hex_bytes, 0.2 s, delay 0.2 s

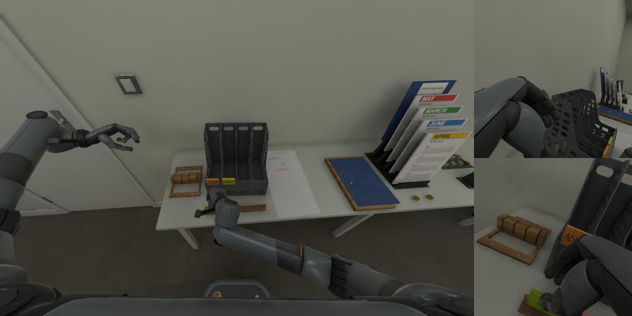R -119 652 320, -35 93 5, -7 -8 99, 21, tips 16 28 123, 25 65 125, 6 66 125, -13 40 67. L -401 412 444, 80 57 -16, -44 39 -81, 22, tips 16 -27 123, 25 -66 124, 6 -66 125, -13 -40 66. Base. Head 1 48. Camera 743, 0 74 67, 100 0 0

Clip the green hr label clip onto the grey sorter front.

7DB7F387480E8007E6EC08018168008067D88018007C8801800800800800800800800800800C4C800800800800800800800800800800800800800800800800800
